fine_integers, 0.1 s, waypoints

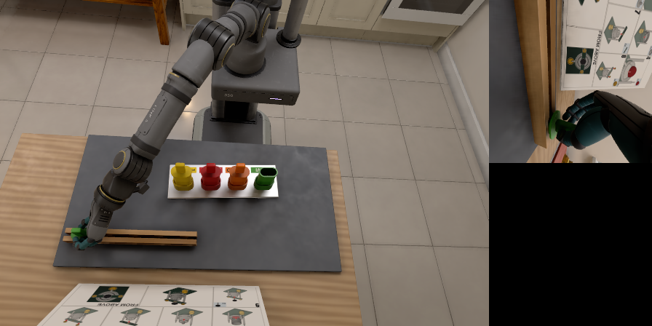R 655 -367 63, 7 -75 -66, 100 7 2, 16, tips 13 25 104, 20 54 105, 6 53 105. Base. Camera 805 -59 782, -44 8 -90, -2 100 10
65547,-36678,6337,16516,17474,-7259,1612,1272,2499,10435,1990,5396,10516,578,5346,10544,0,0,0

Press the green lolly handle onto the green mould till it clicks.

65499,-36697,6341,16533,17529,-7293,767,1272,2905,10435,1992,4935,10519,579,4731,10547,54,76,1
